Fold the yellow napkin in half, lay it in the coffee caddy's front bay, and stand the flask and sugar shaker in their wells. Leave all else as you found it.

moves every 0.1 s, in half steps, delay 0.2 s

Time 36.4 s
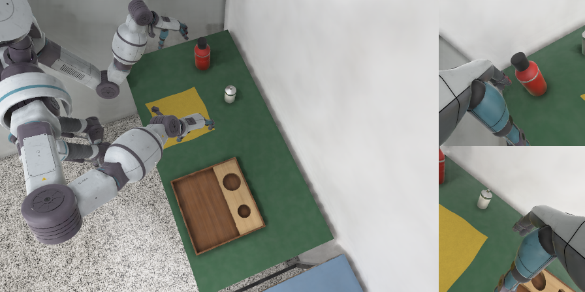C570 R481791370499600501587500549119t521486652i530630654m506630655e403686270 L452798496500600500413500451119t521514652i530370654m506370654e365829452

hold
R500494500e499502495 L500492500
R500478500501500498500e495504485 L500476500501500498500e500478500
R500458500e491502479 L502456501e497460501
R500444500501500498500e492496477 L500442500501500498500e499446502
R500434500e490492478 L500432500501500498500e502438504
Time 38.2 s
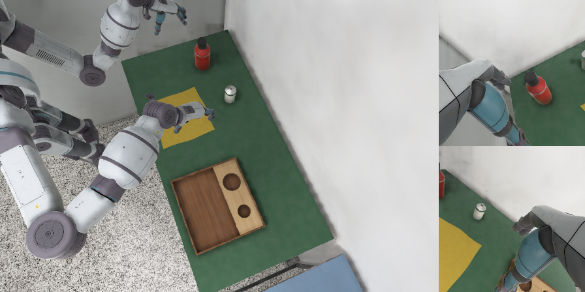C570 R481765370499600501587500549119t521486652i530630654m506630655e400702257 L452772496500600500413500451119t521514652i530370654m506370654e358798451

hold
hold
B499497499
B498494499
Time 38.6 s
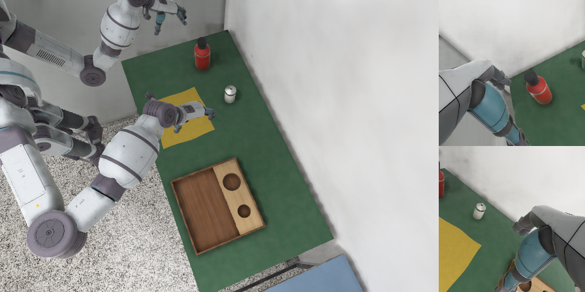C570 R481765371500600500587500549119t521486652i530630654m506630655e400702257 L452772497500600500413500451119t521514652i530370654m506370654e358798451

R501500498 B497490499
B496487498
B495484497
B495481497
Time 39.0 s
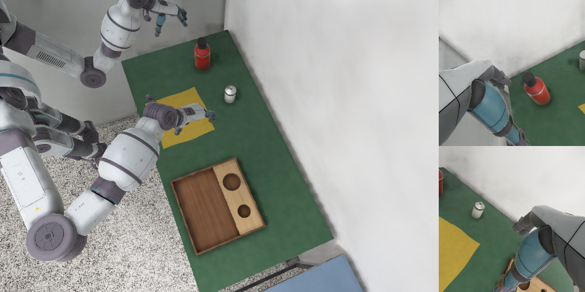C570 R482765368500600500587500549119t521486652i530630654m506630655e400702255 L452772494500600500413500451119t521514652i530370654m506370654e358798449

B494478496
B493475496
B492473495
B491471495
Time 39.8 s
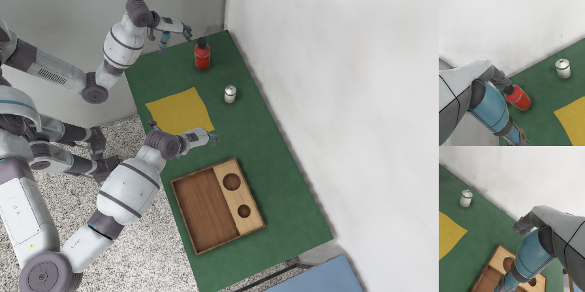C570 R486765342500600500588500547119t521486652i530630654m506630655e401702233 L459772468500600500411500454119t521514652i530370654m506370654e364798427

B489462493
B488461494
B488460494
B488459493
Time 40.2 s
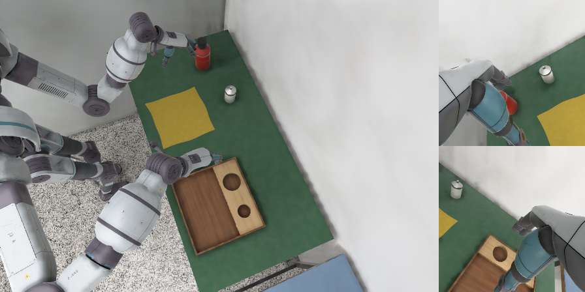C570 R488766322500600501589500545119t521486652i530630654m506630655e402702215 L465772449500600500411500455119t521514652i530370654m506370654e368798411

B488459493
B488459493
B488459493
B488460493
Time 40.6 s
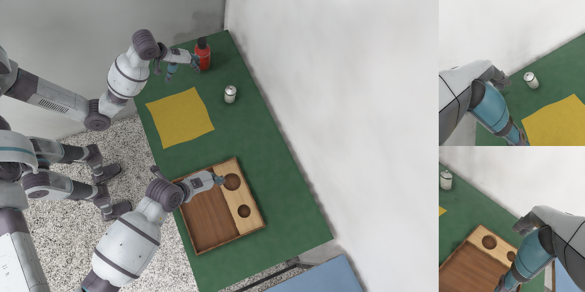C570 R490765304500600501590500543119t521486652i530630654m506630655e402702196 L469772431500600500410500457119t521514652i530370654m506370654e372798392

B488461494
B489462494
B489463494
B490465494
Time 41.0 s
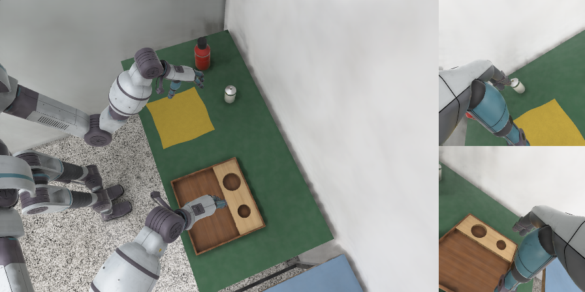C570 R492765281500600501591500542119t521486652i530630654m506630655e402702177 L473772409500600500409500459119t521514652i530370654m506370654e376798374

B490467494
B491469494
B491471495
B492473496
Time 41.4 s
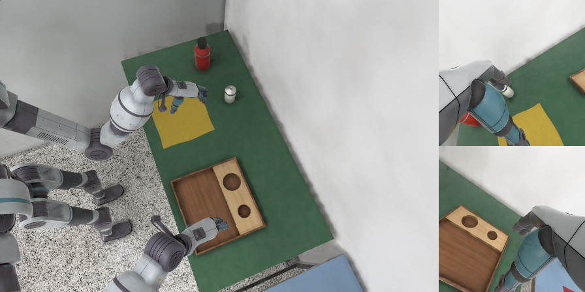C570 R493766262500600501592500540119t521486652i530630654m506630655e401702160 L477772391500600500408500460119t521514652i530370654m506370654e378798357

B493476496
B494479496
B495482497
B496484498
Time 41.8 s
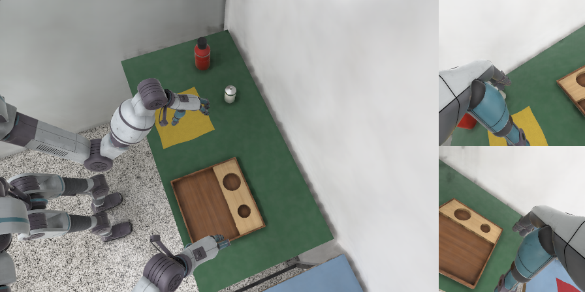C570 R494765249500600501592500539119t521486652i530630654m506630655e400702148 L479772377500600500408500462119t521514652i530370654m506370654e380798345

B496488498
B497491498
B498494499
hold
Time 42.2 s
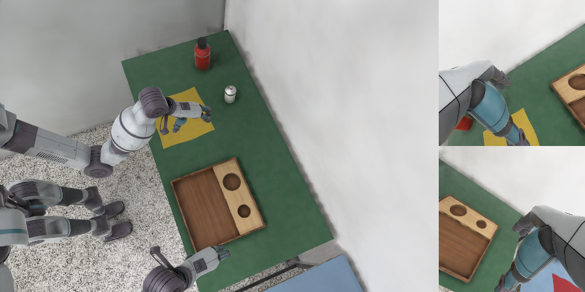C570 R494766242500600501592500538119t521486652i530630654m506630655e400702140 L480772370500600500407500462119t521514652i530370654m506370654e382798337

hold
hold
Lm500501500
Li498500500m500518500
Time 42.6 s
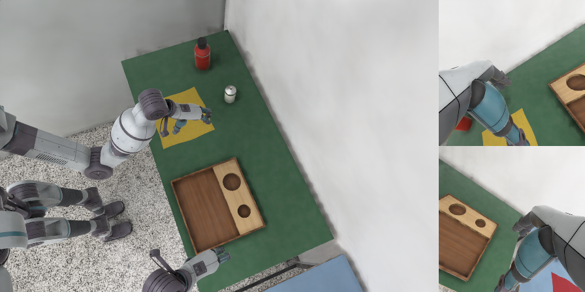C570 R494765240500600501593500538119t521486652i530630654m506630655e400702138 L480772369500600500407500462119t521514652i530370654m506370654e382798336

Li495500500m501556481
Li493500499m502566457
Li494500499m502549444
Lm502520460
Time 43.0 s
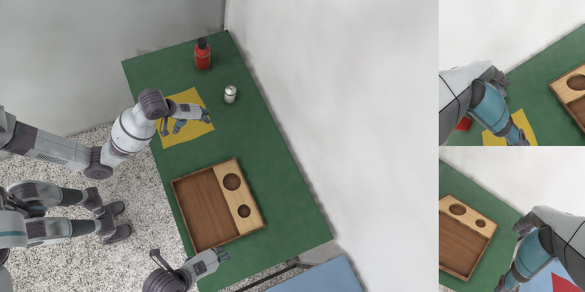C570 R494765241500600501593500538119t521486652i530630654m506630655e400702138 L480772369500600500407500462109t521514652i528371653m506396652e382798336

hold
Lm500501494
hold
hold
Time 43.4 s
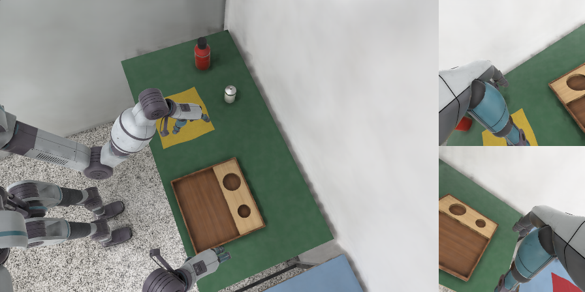C570 R494765241500600501593500538119t521486652i530630654m506630655e400702138 L480772369500600500407500462085t522514652i522371653m508445595e382798336

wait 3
Rm500499500
Ri497500500m500482500
Ri494500500m500450485
Ri493500499m502434457
Ri495500499m503448443
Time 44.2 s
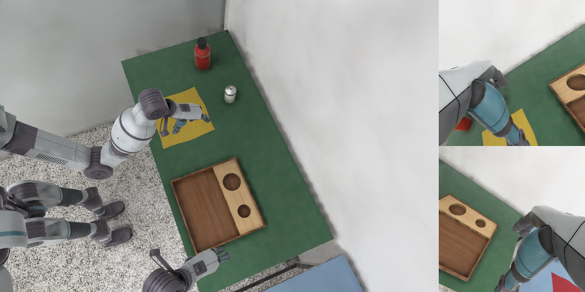C570 R494765241500600501593500538119t521486652i529630654m506625655e400702138 L480772369500600500407500462085t521514652i522371653m508445593e382798336

Rm503477457
hold
Rm500499494
hold
